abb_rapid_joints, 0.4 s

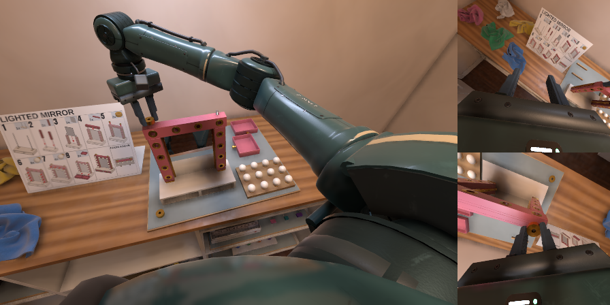R joints 90 15 -72 58 81 -105 29, 583 -109 324, 0 0 -100, -23 97 0, 25. L joints 87 57 -44 123 69 -107 57, 460 272 491, 70 6 -71, 9 -100 0, 54. Torso joints 438. Base. Head -35 44. Camera 96 -47 609, 59 -41 -70, -57 -82 0
T_ROB_R: MoveAbsJ [89.9,14.9,-72.4,58.4,80.6,-104.9,28.7], vmax, fine, tool0;
T_ROB_R: g_MoveTo 25.4;
T_ROB_L: MoveAbsJ [86.8,57.4,-44.4,123.3,69.1,-107.5,56.6], vmax, fine, tool0;
T_ROB_L: g_MoveTo 54.1;
Set_torso [437.5];
Set_base [0.0,0.0,0.0];
Set_head [-35.0,44.0];

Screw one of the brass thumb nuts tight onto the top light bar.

T_ROB_R: MoveAbsJ [88.8,14.8,-70.4,58.5,78.8,-105.7,82.8], vmax, fine, tool0;
T_ROB_R: g_MoveTo 22.0;
T_ROB_L: MoveAbsJ [86.7,57.4,-44.5,123.3,69.0,-107.4,56.6], vmax, fine, tool0;
Set_base [-0.1,0.0,0.0];
